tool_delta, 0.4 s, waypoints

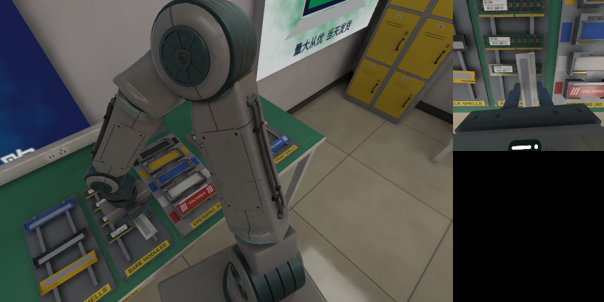R -253 608 275, -1 100 0, 71 1 70, 34. Base. Camera 674, 0 76 65, 100 0 0

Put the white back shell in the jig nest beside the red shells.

R512594500501499416491
